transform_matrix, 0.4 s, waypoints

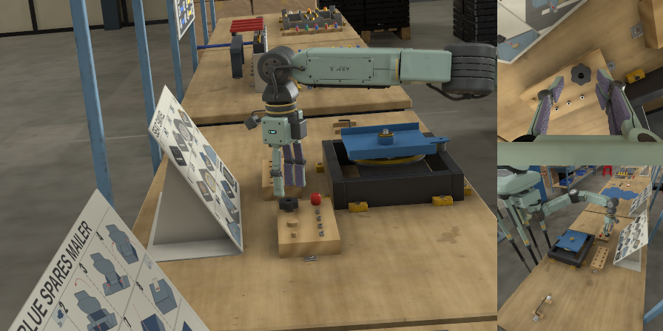R 839 140 92, 0 0 -100, -51 -86 0, 56. Base. Camera 856 1699 614, 4 -96 -29, -100 -1 -9
matrix: 0.862 -0.507 0.001 0.839 -0.507 -0.862 0.000 0.140 0.001 -0.001 -1.000 0.092; gripper: 0.056
base: 0.000 0.000 0.000

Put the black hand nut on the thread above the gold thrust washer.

matrix: 0.861 -0.508 0.002 0.839 -0.508 -0.861 0.001 0.138 0.001 -0.001 -1.000 0.060
